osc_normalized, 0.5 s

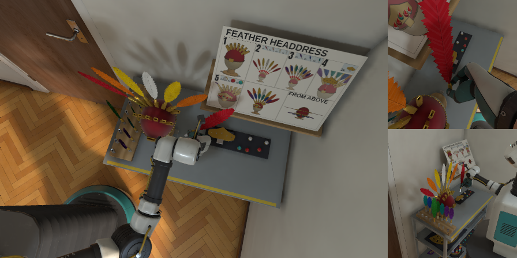R 500 -579 251, 50 46 -73, 2 -85 -53, 1, tips 15 36 124, 16 57 126, 7 45 63, -10 43 56, -22 42 51. Base. Camera 245 -603 1171, 28 2 -96, 12 -99 1

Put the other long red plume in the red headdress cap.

[0.278, 0.075, 0.089, 0.274, -0.417, 0.227, 1.00, 0.000, 0.000, 0.000, 0.000, 0.000, 0.000, 0.000, 0.000, 0.000, 0.000, 0.000, 0.000, 0.000, 0.000, 0.000, 0.000, 0.000, 0.000]
